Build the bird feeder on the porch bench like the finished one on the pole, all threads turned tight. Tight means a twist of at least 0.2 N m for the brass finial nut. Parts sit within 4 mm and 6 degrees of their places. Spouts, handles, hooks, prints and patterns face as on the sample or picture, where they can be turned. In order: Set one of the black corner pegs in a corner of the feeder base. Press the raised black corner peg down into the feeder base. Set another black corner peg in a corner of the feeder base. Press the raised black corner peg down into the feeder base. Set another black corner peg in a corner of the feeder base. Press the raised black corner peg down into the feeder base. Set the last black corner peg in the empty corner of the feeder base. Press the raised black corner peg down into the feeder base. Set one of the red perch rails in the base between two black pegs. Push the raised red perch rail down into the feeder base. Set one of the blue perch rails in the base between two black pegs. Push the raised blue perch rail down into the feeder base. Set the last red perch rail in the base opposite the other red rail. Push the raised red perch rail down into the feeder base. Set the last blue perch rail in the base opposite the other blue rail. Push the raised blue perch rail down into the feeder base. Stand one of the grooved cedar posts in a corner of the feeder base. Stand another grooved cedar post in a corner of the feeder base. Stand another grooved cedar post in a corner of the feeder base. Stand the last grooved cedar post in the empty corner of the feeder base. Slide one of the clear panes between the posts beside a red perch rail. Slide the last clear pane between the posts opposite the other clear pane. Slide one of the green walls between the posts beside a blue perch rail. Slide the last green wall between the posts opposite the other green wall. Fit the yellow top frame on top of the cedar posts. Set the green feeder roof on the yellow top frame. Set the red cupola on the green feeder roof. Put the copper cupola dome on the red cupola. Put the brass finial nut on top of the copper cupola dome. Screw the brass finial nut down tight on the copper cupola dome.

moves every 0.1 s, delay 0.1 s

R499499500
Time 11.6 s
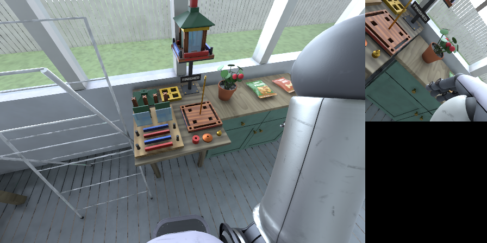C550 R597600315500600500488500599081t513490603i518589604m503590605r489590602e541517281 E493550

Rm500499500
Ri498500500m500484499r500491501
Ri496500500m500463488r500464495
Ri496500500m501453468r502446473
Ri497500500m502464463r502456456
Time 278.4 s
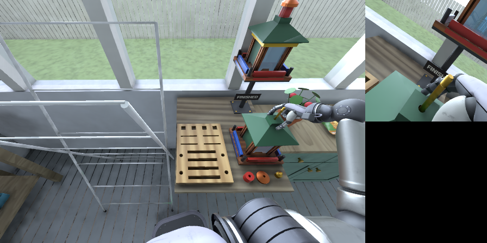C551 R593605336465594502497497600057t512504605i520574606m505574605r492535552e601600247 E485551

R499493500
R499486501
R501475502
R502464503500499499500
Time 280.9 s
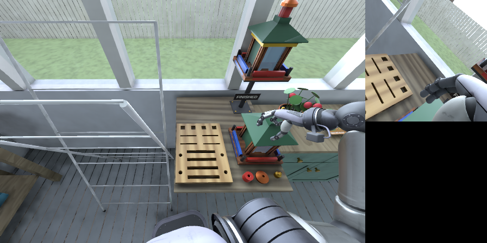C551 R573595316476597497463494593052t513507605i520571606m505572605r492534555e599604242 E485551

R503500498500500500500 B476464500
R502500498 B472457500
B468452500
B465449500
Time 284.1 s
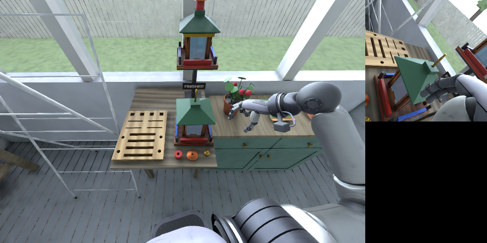C551 R545589320482598495439493579052t513507605i520571606m505572605r492534555e603591254 E485551

R446515512503480497500
R447520511503481497500
R449525508503481498500
R451528505503480498500
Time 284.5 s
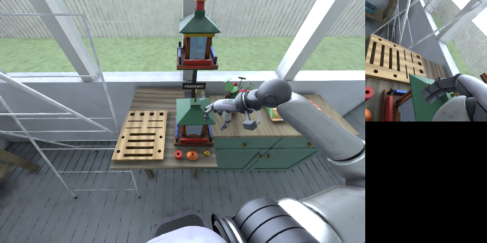C551 R526594324488599495422494562052t513507605i520571606m505572605r492534555e603577265 E485551

R453532502503480497500
R455535499503480497500
R458538496503481497500
R462541494503481498500
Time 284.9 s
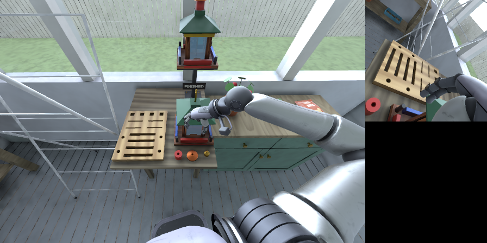C551 R510606324493600495409495540052t513507605i520571606m505572605r492534555e598564277 E485551

R466544493503480497500
R471547493503480497500
R476549494503481497500
R481550494503483498500
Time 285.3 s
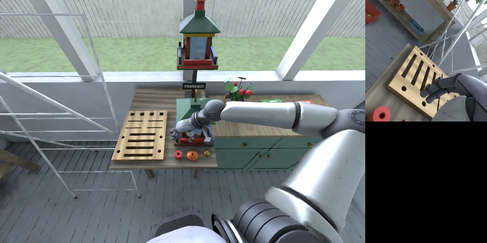C551 R499622322498600497401498517052t513507605i520571606m505572605r492534555e588557290 E485551

R488546495502487498500
R493540497502491499500
R496531498501495499500
R498523499501497500500
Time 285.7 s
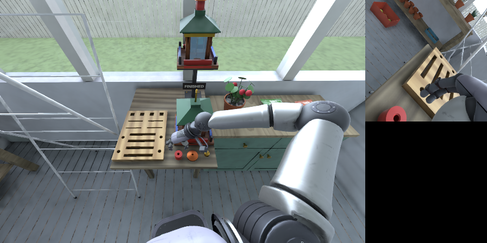C551 R495638321500600500400500502052t513507605i520571606m505572605r492534555e580560299 E485551

R499513499
R499506499
hold
hold
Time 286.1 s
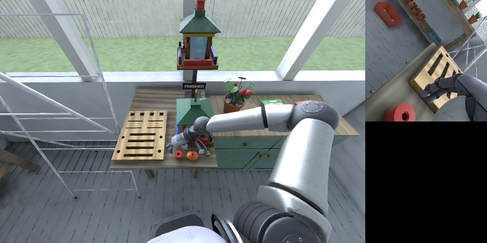C551 R494643321500600500400500500052t513507605i520571606m505572605r492534555e578562301 E485551

hold
R499505499
R500511499
R500519499
R500523500
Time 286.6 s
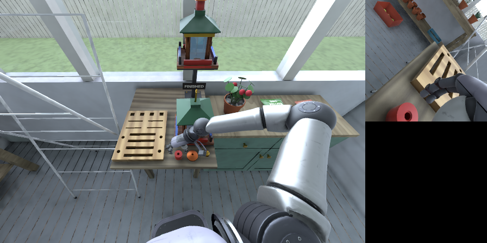C551 R494645321500600500400500500052t513507605i520571606m505572605r492534555e577563301 E485551

R499521500e495513505
R499517499
R499510499
R500504499
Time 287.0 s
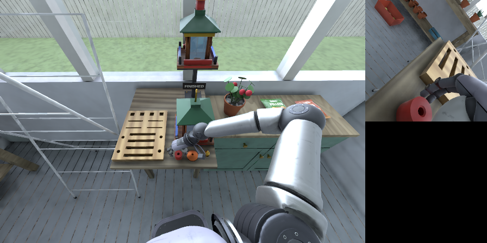C551 R494652321500600500400500500052t513507605i520571606m505572605r492534555e575566303 E485551

hold
Rt500504500i500497500m500496500
Rt500505500i500496500m500495500
Rm500495500
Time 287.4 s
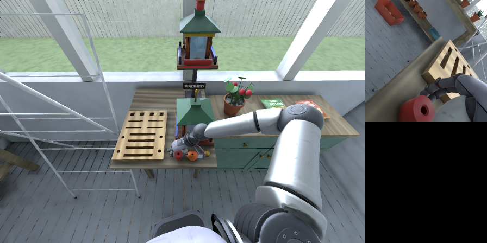C551 R494653321500600500400500500049t513509605i520570606m505570605r492534555e575567303 E485551

Rt500504500i500495500m500495500
Rt500504500i500495500m500495500
Rt500504500i500495500m500495500
Rt500504500i500494500m500495500
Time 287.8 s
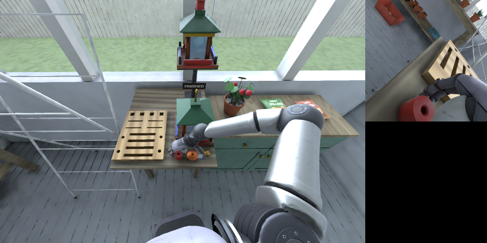C551 R495653321500600500400500500038t513514605i520564606m505564605r492534555e575567303 E485551

Rt500504500i500494500m500495500
Rt500499500i500498500m500495500
Rm500497500
Rt500507499i500496499m500498499
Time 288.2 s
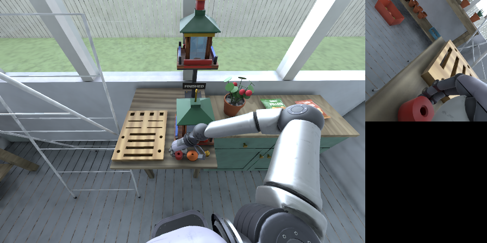C551 R494653321500600500400500500033t513514605i520560606m505559606r492534555e575567303 E485551

Rt501512498i499493498m500497498r500500498
R499498499t500510498
R499493499t501510499m500496499r500500498
R499485500t501510498r500500498
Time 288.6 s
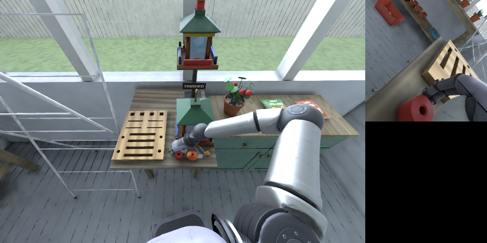C551 R494653321500600500400500500030t512516604i520559605m505558605r492534553e575567303 E485551

R499472500r500500498
R500459501m500497499r500500498
R501447502
R502441505r500500498
